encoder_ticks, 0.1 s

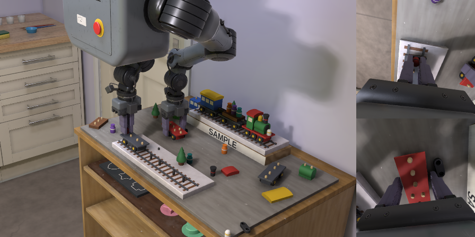R joints 62 -20 -114 56 -64 -14 -94, 339 150 34, 0 0 -100, 99 -14 0, 64. L joints 62 37 -125 132 -62 -51 90, 140 176 85, 0 0 -100, 100 0 0, 16. Torso joints 760. Base. Camera -706 -1137 871, 58 70 -43, 78 -62 4
2755,1816,746,2681,1318,1889,982,64,2750,2464,621,3551,1345,1469,3067,16,760,0,0,2048

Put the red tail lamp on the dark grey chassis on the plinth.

2754,1816,747,2681,1318,1888,987,44,2750,2464,621,3551,1345,1469,3067,26,760,0,0,2048
